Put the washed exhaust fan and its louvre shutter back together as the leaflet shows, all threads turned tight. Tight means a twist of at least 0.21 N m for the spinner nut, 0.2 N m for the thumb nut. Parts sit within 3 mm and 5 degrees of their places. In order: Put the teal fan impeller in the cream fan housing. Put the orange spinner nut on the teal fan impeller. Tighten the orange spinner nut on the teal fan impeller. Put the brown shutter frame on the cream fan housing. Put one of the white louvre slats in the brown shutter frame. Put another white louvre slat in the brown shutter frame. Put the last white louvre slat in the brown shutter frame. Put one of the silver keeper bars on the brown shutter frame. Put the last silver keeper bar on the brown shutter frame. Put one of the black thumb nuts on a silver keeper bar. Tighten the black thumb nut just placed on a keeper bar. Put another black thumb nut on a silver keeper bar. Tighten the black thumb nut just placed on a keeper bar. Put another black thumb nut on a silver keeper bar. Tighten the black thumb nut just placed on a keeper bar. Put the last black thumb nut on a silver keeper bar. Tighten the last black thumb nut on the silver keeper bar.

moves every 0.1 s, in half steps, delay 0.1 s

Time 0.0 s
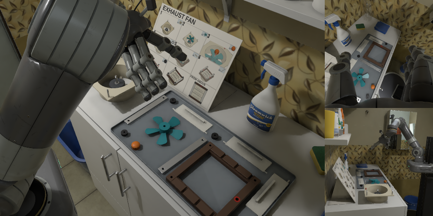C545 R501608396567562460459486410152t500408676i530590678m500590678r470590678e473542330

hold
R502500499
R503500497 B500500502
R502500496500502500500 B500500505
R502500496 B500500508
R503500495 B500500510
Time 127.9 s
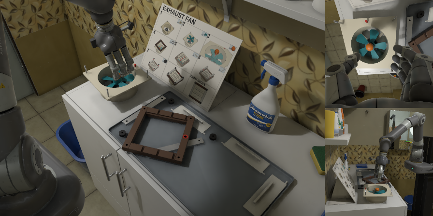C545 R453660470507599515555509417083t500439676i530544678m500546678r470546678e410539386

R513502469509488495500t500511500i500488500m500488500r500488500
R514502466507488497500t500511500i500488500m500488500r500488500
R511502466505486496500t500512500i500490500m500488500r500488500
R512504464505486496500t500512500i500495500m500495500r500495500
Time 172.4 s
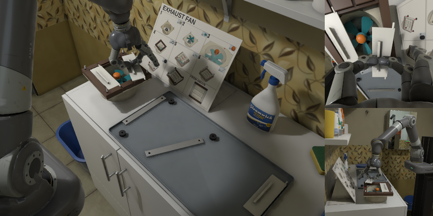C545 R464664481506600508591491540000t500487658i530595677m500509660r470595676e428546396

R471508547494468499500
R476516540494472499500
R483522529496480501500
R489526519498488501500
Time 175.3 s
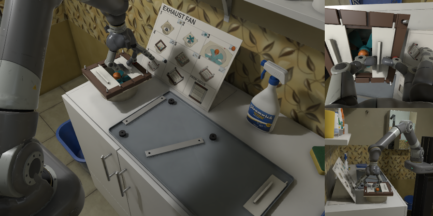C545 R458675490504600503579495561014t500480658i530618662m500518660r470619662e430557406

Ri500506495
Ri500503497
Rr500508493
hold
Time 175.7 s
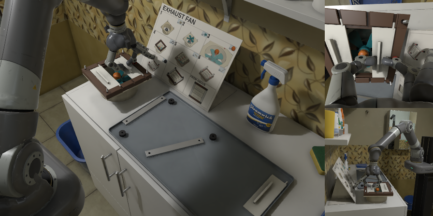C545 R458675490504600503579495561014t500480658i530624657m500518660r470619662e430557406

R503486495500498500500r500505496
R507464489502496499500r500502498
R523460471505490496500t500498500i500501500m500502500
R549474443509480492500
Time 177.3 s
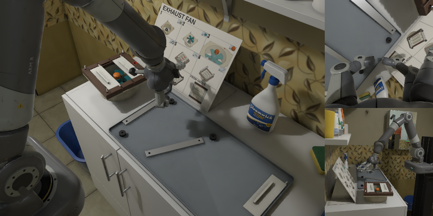C545 R506669435522594525518471594018t500478658i530625657m500519660r470625657e446533365

R570506421488476489500
R570506421488474489500
R570506421487474490500
R568506419485476491500
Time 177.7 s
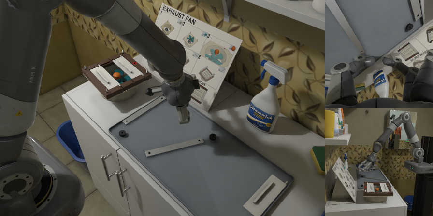C545 R519670419525594522499478597018t500478658i530625657m500519660r470625657e451533360

R570508421487476493500
R570508421487474497500
R571508419487474500500
R570508421486474501500
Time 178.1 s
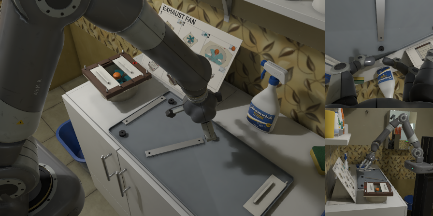C545 R537672399524596517477489597018t500478658i530625657m500519660r470625657e462536350

R571508422487472503500
R571510422488472507500
R571512419489474509500
R571512422489474512500
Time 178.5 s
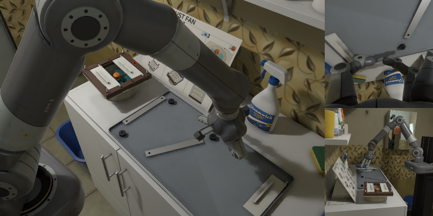C545 R550674384518598512459496591018t500478658i530625657m500519660r470625657e471540343

R569512423489472514500
R571514422491472518500
R567520427494474518500
R558526438494476515500
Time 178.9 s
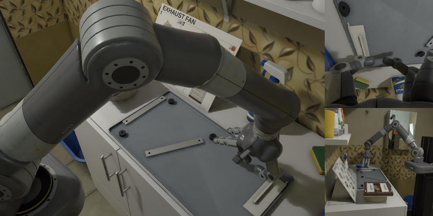C545 R567678365502600508439495579018t500478658i530625657m500519660r470625657e488554333

R542532453496482511500
R524534473497492505500
R510526490498496501500
hold
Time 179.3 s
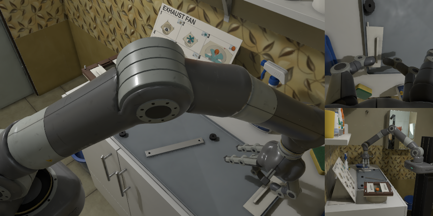C545 R573685358495600505432492573018t500478658i530625657m500519660r470625657e496564330

hold
hold
R500500500
R500512500
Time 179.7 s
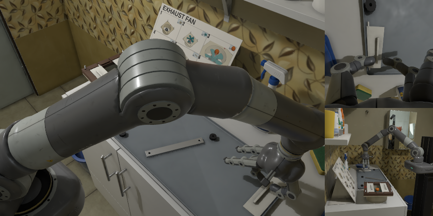C545 R573685358495600505432493573018t500478658i530625657m500519660r470625657e496564331

R498530501500502500500
R498542501
R498544501
R500536500
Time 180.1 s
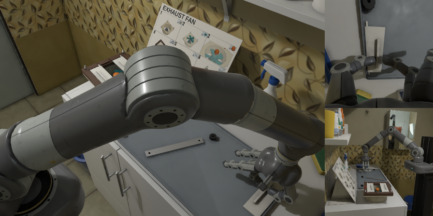C545 R573693358495600505433493574018t500478658i530625657m500519660r470625657e498568331

R500524500
R500514500
R500510500
hold
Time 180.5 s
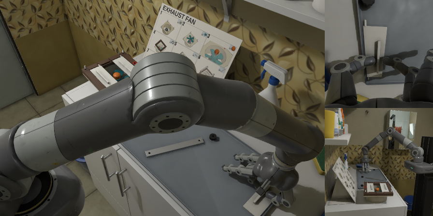C545 R573696358496600505433493574017t500479657i530625657m500519660r470625657e500569331

hold
hold
R497506500t500499501
Rt500505501m500495500
hold
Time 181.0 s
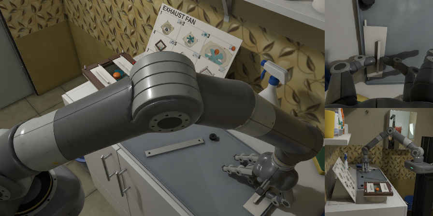C545 R573696358496600505433494574017t500479657i530625657m500519660r470625657e499569331

Rm500495500
Rt500505500m500495500
Rm500495500
Rt500504500m500495500
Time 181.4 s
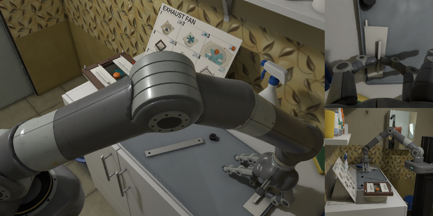C545 R573696358496600505433494574007t500483658i530625657m500513660r470625657e499569331

Rt500505499m500495500
Rm500495500
Rt500502500m500501500
Rt500502498i500498501m500496497r500498502
Ri500496503r500495505
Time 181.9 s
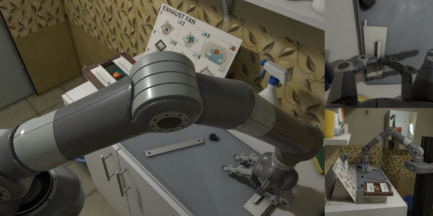C545 R573696358496600505433494574001t500485658i530624657m500510660r470625657e499569331

Rt500503498i500494505m500494497r500494505
R498502501i500494505m500495498
R498494501i500494505r500498502
R498486501i500494505r500501499
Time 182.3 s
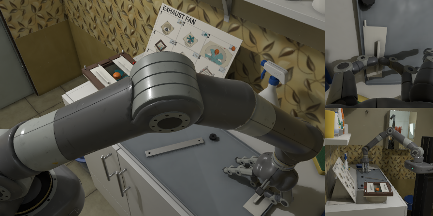C545 R573696358496600505433493574000t500485657i530618663m500508659r470615665e499569331

R500482500500500500500i500495504
R500476500
R500468500t500504498i500497502m500495497r500501499
R500464500i500497502m500494497r500501499
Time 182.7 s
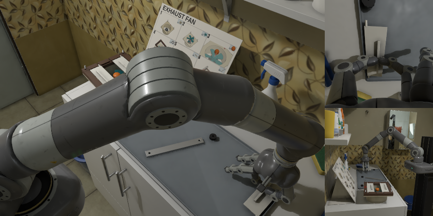C545 R573691358496600505433493574000t500486657i530613667m500508659r470614666e497566331

R500468500t500505498i500496502m500493496r500501500
R500478500i500495503m500492496r500501499
R500490500t500506497i500494504m500491495r500500499
Ri500492504m500490495r500496502
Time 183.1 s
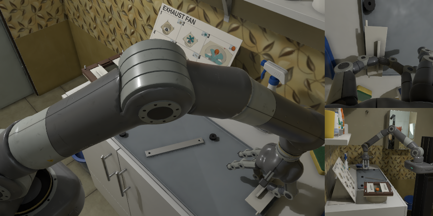C545 R573686358496600505433493574000t500486658i530608670m500508660r470613667e496564331

Rt500507496i500493504m500489494r500493505
Ri500494503r500492505
R488492510499496498500t500508496i500494503r500492505
R471476528501490494500
